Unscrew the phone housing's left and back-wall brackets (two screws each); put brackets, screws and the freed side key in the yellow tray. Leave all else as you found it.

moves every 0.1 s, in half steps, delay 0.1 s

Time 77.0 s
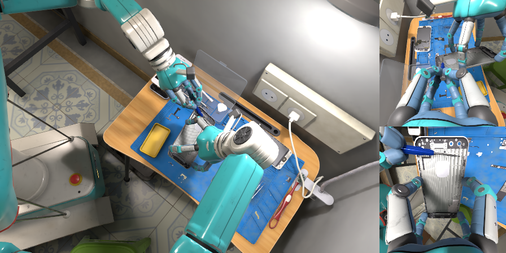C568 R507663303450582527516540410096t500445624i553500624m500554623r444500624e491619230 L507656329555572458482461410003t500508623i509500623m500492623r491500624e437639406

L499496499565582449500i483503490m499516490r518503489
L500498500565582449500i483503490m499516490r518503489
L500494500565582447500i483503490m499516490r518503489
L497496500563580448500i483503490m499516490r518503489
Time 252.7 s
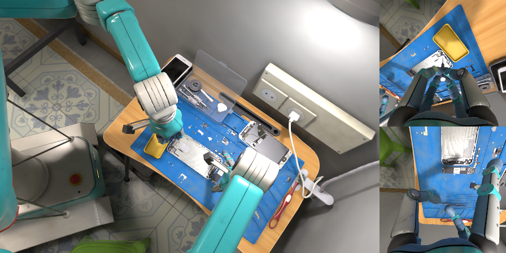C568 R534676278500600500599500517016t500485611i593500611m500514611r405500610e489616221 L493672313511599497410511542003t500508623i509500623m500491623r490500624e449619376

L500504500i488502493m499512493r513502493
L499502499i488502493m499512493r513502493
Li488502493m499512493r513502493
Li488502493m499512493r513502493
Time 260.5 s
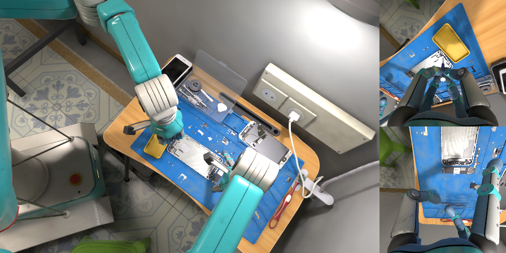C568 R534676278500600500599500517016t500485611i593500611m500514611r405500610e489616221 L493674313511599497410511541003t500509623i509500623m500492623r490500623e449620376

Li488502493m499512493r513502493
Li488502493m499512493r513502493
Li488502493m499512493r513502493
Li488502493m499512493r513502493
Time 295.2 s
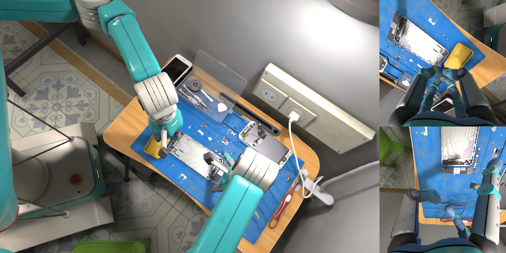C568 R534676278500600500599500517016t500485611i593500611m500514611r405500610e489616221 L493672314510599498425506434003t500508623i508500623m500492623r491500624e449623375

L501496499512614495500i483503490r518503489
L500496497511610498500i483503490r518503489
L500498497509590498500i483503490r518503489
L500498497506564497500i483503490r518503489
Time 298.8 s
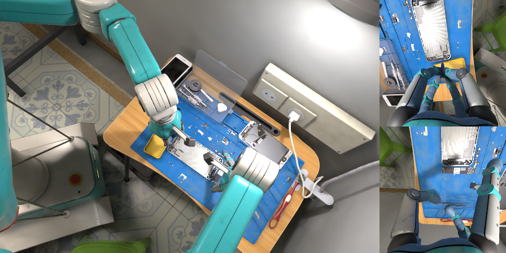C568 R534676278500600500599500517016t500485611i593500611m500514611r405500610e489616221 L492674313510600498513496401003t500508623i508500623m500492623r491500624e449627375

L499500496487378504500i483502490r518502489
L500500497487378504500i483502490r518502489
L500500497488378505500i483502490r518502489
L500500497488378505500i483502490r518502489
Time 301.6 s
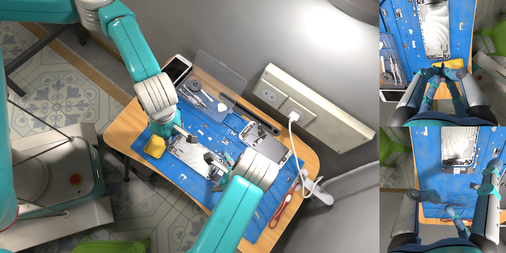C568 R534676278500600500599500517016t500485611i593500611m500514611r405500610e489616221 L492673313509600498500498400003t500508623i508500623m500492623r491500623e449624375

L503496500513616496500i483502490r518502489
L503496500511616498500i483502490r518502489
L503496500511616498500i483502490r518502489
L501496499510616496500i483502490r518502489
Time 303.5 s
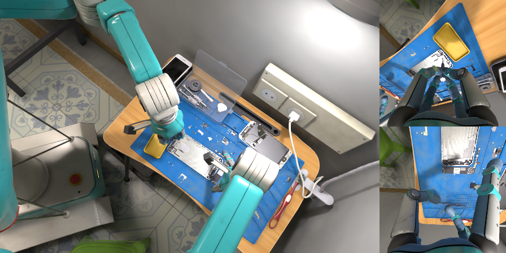C568 R534676278500600500599500517016t500485611i593500611m500514611r405500610e489616221 L494673313511599498410511542004t500509623i509500623m500491623r490500624e449620375

Li487502493m501511494r513502493
Li487502493m501511494r513502493
Li487502493m501511494r513502493
Li487502493m501511494r513502493
Li487502493m501511494r513502493
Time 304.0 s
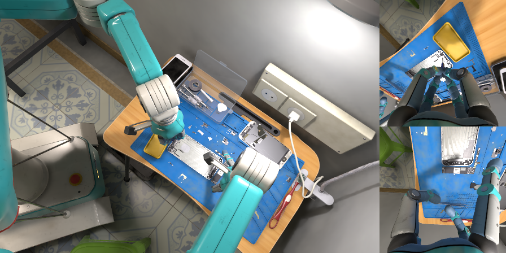C568 R534676278500600500599500517016t500485611i593500611m500514611r405500610e489616221 L494674313511599498410511542004t500509623i509500623m500491623r490500624e449620375

Li487502493m501511494r513502493
Li487502493m501511494r513502493
L499500501i487502493m501511494r513502493
L499500501499492501500i487502493m501511494r513502493
L497500500494450503500t500492495i487502492m501512493r514502491
L497500500491406502500t500491495i485502491m501514492r516502491e499516499
L496500501489384502500t500490494i484502490m501516490r517502489
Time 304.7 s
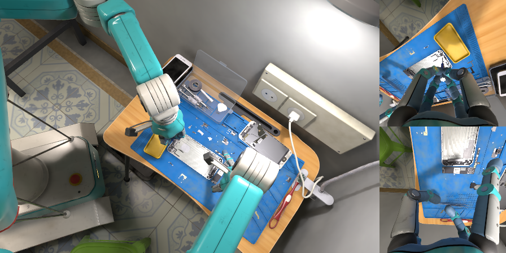C568 R534676278500600500599500517016t500485611i593500611m500514611r405500610e489616221 L494674313510599498405511528004t500509623i509500623m500491623r491500624e449620375

L496500501487380504500i483502490m501516490r518502489
L496500501487380504500i483502490m501516490r518502489
L496500501488380505500i483502490m501516490r518502489
L494498500488380505500i483502490m501516490r518502489
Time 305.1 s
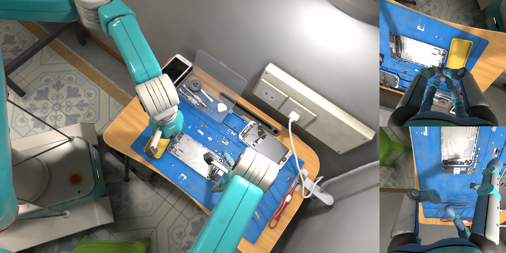C568 R534676278500600500599500517016t500485611i593500611m500514611r405500610e489616221 L493674314510599498417507445003t500508622i508500623m500492623r491500623e449623375

L496498498489378502500i483502490m501516491r518502489
L496498498489378502500i483502490m501516491r518502489
L496498496487380504500i483502490m501516491r518502489
L496500496488380505500i483502490m501516490r518502489e499520496
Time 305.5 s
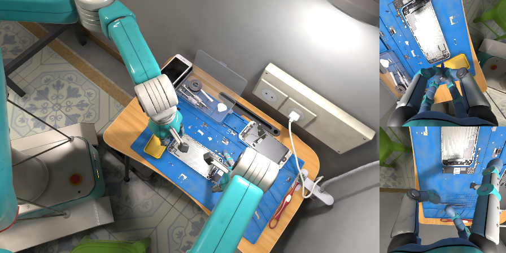C568 R534676278500600500599500517016t500485611i593500611m500514611r405500610e489616221 L492674314510600498491499400003t500508622i508500623m500492623r491500623e449625375

L497498497488380505500i483502490m501516490r518502489
L499498496487380504500i483502490m501516490r518502489
L499498496489380502500i483502490m501516490r518502489
L499498496490380504500i483502490m501516490r518502489
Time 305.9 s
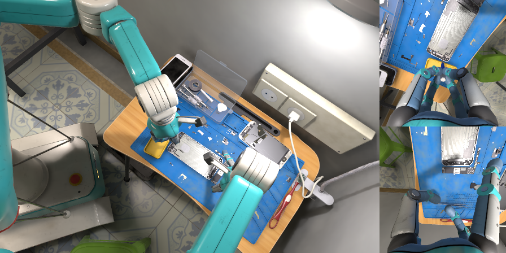C568 R534676278500600500599500517016t500485611i593500611m500514611r405500610e489617221 L492674313509600497571491430003t500508622i508500623m500492623r491500623e449628375

L502498496488380505500i483502490m501516490r518502489e496518493
L503498497487378504500i483502490m501516490r518502489
L503498497487378504500i483502490m501516490r518502489
L503498497487380504500i483502490m501516490r518502489
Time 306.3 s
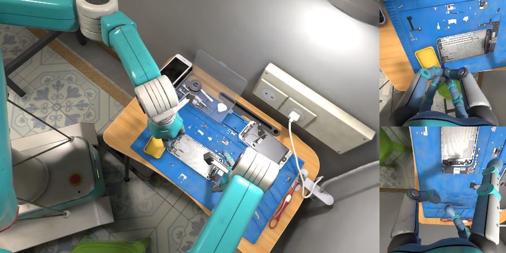C568 R534676278500600500599500517016t500485611i593500611m500514611r405500610e489616221 L492674312509599496599491512003t500508622i508500623m500492623r491500623e448631373

L503498500488380505500i483502490m501516490r518502489e496522490
L501498501488380505500i483502490m501516490r518502489
L503498500490388504500i483502490m501516490r518502489
L501492501494428503500i483502490m501516490r518502489
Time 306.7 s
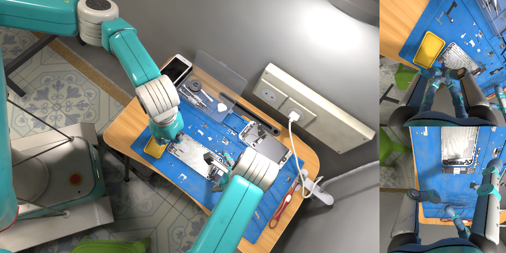C568 R534676278500600500599500517016t500485611i593500611m500514611r405500610e489616221 L493674312510599496553498585003t500508622i508500623m500492623r491500623e447635372

L499486501497480500500i483502490m501516490r518502489
L496486498503544497500t500491495i485502491m501513492r515502491
L496492498510590496500t500493496i488502493m501511494r513502493
L497496500513612496500i487502493m501511494r513502493
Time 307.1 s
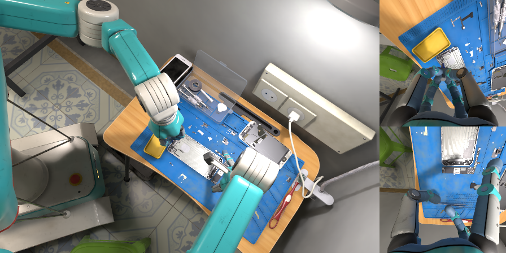C568 R534676278500600500599500517016t500485611i593500611m500514611r405500610e489616221 L493672312510599496537500593003t500508622i508500623m500492623r491500623e447635372

L497498500510614496500t500492496i486502492m501513493r515502492
L494498500510616496500t500490495i484502491m501515491r516502490
L494498500512616495500t500489494i483502490m501516490r518502489
L496496501512616495500i483502490m501516490r518502489
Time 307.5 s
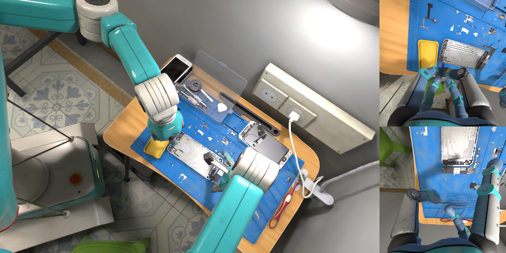C568 R534676278500600500599500517016t500485611i593500611m500514611r405500610e489616221 L492673312509599496594493535003t500508623i508500623m500491623r490500624e448631373

L497496503513614496500i483502489m501516490r518502489
L497498503513614496500i483502489m501516490r518502489e501492504
L498496504510616496500i483502490m501516490r518502489
L498498504510616496500i483502490m501516490r518502489
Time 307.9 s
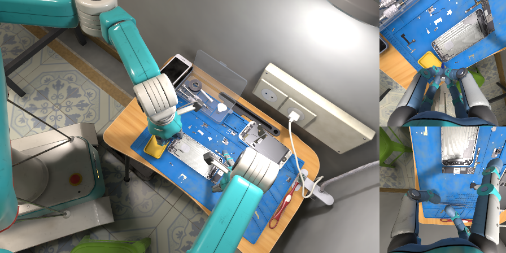C568 R534676278500600500599500517016t500485611i593500611m500514611r405500610e489616221 L492672312509600497587490452003t500508623i508500623m500492623r491500623e449628374

L500496503512616495500i483502490m501516490r518502489
L500496503513616496500i483502490m501516490r518502489
L500496503511616498500i483502490m501516490r518502489
L501496501510614496500i483502490m501516490r518502489
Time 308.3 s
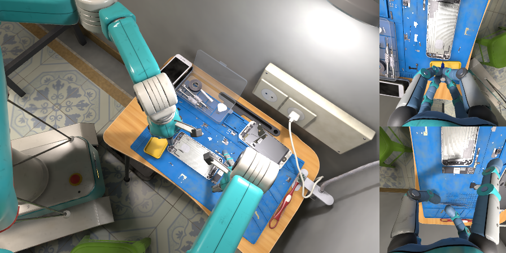C568 R534676278500600500599500517016t500485611i593500611m500514611r405500610e489616221 L492672313509600498521496402003t500508623i508500623m500492623r491500623e449625375

L501498501512614495500i483502490m501516490r518502489
L501496501512616495500i483502490m501516490r518502489
L503496500511616498500i483502490m501516490r518502489
L503496500511616498500i483502490m501516490r518502489
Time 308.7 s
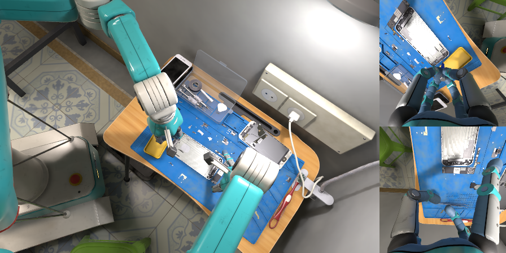C568 R534676278500600500599500517016t500485611i593500611m500514611r405500610e489617221 L493672314510599498441504420003t500508623i508500623m500492623r491500623e449623376

L501498499512616495500i483502490m501516490r518502489
L501496499512616495500i483502490m501516490r518502489
L503496497511612498500i483502490m501516490r518502489
L501496499509590498500i483502490m501516490r518502489
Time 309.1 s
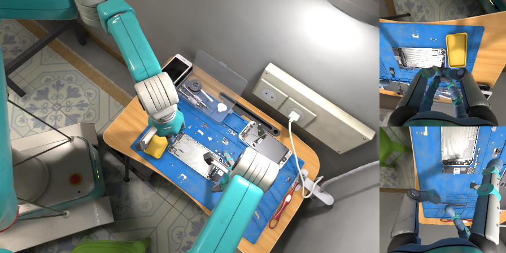C568 R534676278500600500599500517016t500485611i593500611m500514611r405500610e489617221 L493672314511599498401511492003t500508623i508500623m500492623r491500623e449621376

L499498499506564497500i483502490m501516490r518502489
L499498499504534499500t500491495i485502491m501514492r515502491
Lt500493496i487502493m501511494r513502493
Li487502493m501511494r513502493
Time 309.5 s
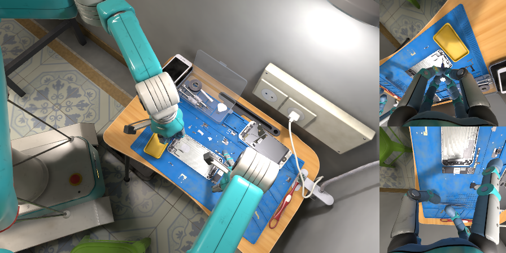C568 R534676278500600500599500517016t500485611i593500611m500514611r405500610e489617221 L494672313511599498409511541003t500508623i508500623m500492623r491500623e449620375

L500496500i487502493m501511494r513502493
Li487502493m501511494r513502493
Li487502493m501511494r513502493
Li487502493m501511494r513502493
L500500500i487502493m501511494r513502493
L500504500i487502493m501511494r513502493
L500506500i487502493m501511494r513502493
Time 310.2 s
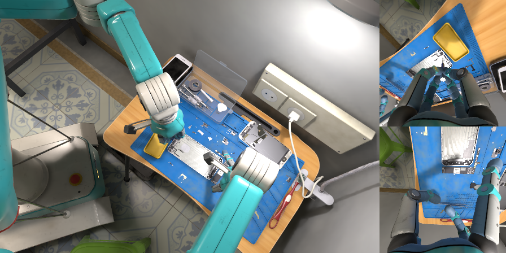C568 R534676278500600500599500517016t500485611i593500611m500514611r405500610e489617221 L494672313510599498409510541004t500509623i509500623m500491623r490500624e449620375

L499504499i487502493m501511494r513502493
Li487502493m501511494r513502493
Li487502493m501511494r513502493
Li487502493m501511494r513502493
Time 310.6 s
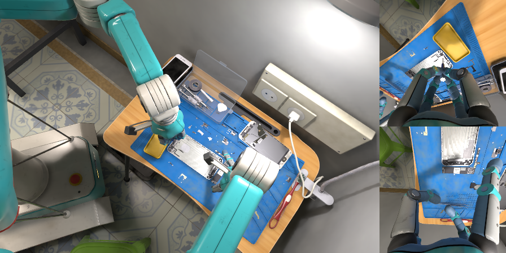C568 R534676278500600500599500517016t500485611i593500611m500514611r405500610e489617221 L494674313511599498409510541004t500508623i509500623m500491623r490500624e449620375

Li487502493m501511494r513502493
Lt500491495i486502491m501513492r515502491
Lt500492495i486502492m501512493r514502492
L500498500t500493496i487502493m501511494r513502493
L500494500i487502493m501511494r513502493
L497492500i487502493m501511494r513502493
Li487502493m501511494r513502493
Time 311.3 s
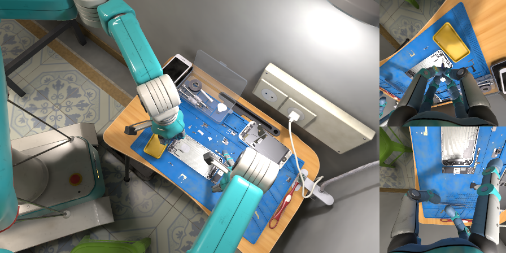C568 R534676278500600500599500517016t500485611i593500611m500514611r405500610e489617221 L494674313510599498409510541004t500508623i509500623m500491623r490500624e449620375

Li487502493m501511494r513502493
L499500499i487502493m501511494r513502493
L499502499i487502493m501511494r513502493
L499502499i487502493m501511494r513502493
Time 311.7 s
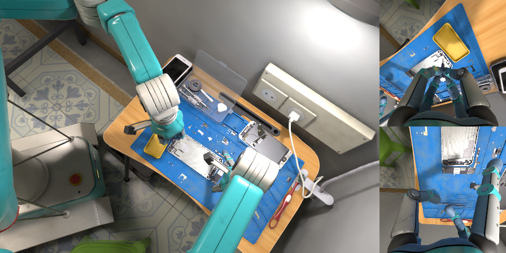C568 R534676278500600500599500517016t500485611i593500611m500514611r405500610e489617221 L494673313510599498409510541004t500508623i509500623m500491623r490500624e449620375

Li487502493m501511494r513502493
Li487502493m501511494r513502493
Li487502493m501511494r513502493
Li487502493m501511494r513502493
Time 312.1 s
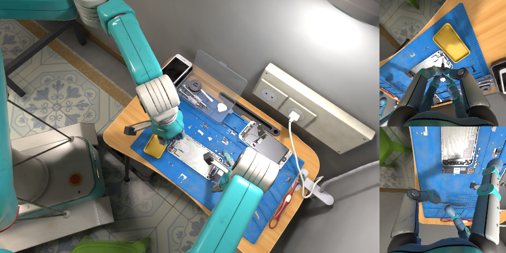C568 R534676278500600500599500517016t500485611i593500611m500514611r405500610e489617221 L494674313510599498409510541004t500508623i509500623m500491623r490500624e449620375

L500496500i487502493m501511494r513502493
Li487502493m501511494r513502493
Li487502493m501511494r513502493
L497492500i487502493m501511494r513502493
L497490500i487502493m501511494r513502493
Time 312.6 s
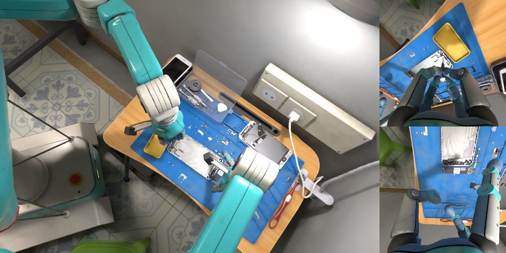C568 R534676278500600500599500517016t500485611i593500611m500514611r405500610e489617221 L494674313510599498409510541004t500508623i509500623m500491623r490500624e449620375

L500490500i487502493m501511494r513502493
L500494500i487502492m501511494r513502493
Li487502492m501511494r513502493
Li487502492m501511494r513502493
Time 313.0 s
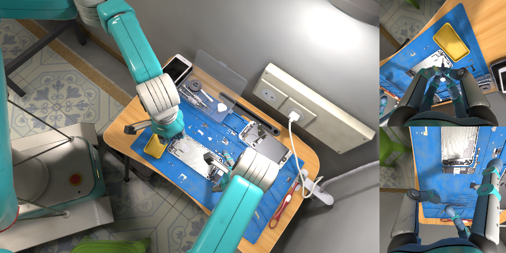C568 R534676278500600500599500517016t500485611i593500611m500514611r405500610e489617221 L494673313510599498409510541004t500508623i509500623m500491623r490500624e449620375

Li487502493m501511494r513502493
Li487502493m501511494r513502493
Li487502493m501511494r513502493
L500498500i487502493m501511494r513502493
L500500500i487502493m501511494r513502493
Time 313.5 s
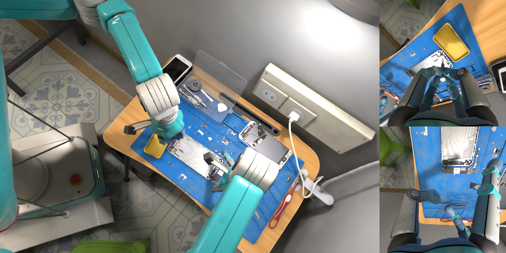C568 R534676278500600500599500517016t500485611i593500611m500514611r405500610e489617221 L494673313510599498409510541004t500508623i509500623m500491623r490500624e449620375

L500504500i487502493m501512494r513502493
L499504499i487502493m501512494r513502493
Li487502493m501512494r513502493
Lt500492496i486502492m501513493r514502492
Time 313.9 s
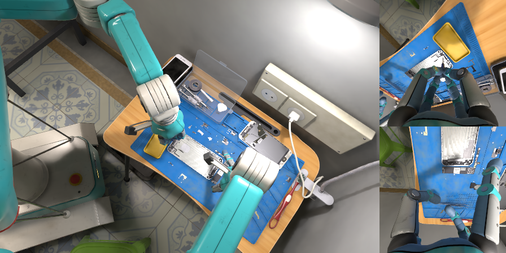C568 R534676278500600500599500517016t500485611i593500611m500514611r405500610e489617221 L494674313511599498409510541004t500508623i509500623m500491623r490500624e449620375

L499500501t500491495i485502491m501514491r516502491
Lt500490495i483502490m502516491r517502490
Lt500490494i483502489m502517490r518502489
Li483502489m502516490r518502489
Li483502490m502516490r518502489
L500500500i483502490m502516490r518502489
L500500500499494499500i483502490m502516490r518502489
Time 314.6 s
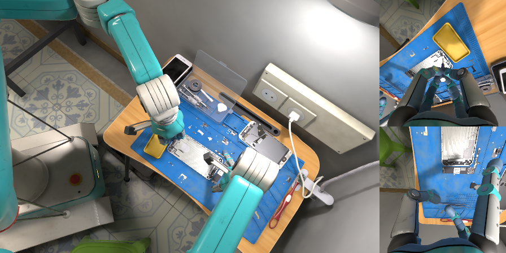C568 R534676278500600500599500517016t500485611i593500611m500514611r405500610e489617221 L494674313511599498409511541003t500508622i508500623m500492623r491500623e449620375

L499500501496452501500i483502490m502516490r518502489
L497500503490406504500i483502490m502516490r518502489e499514501
L496500501487384504500i483502490m502516490r518502489
L494500503487378504500i483502490m502516490r518502489
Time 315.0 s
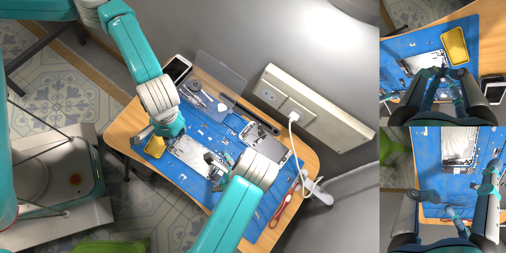C568 R534676278500600500599500517016t500485611i593500611m500514611r405500610e489616221 L494674313510599497401510498003t500508622i508500623m500492623r491500623e449621375

L494502503488378505500i483502490m502516490r518502489
L496500501488378505500i483502490m502516490r518502489
L496500498488378505500i483502490m502516490r518502489
L496500498490378504500i483502490m502516490r518502489e497518500
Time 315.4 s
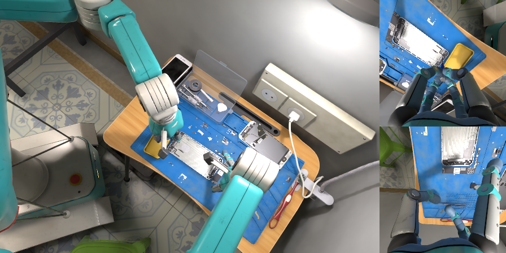C568 R534676278500600500599500517016t500485611i593500611m500514611r405500610e489616221 L493674314510600498439504421003t500508622i508500623m500492623r491500623e449623375

L496500498489378502500i483502490m502516490r518502489
L494500497487378504500i483502490m502516490r518502489
L497500497488378505500i483502490m502516490r518502489
L497500497488378505500i483502490m502516490r518502489
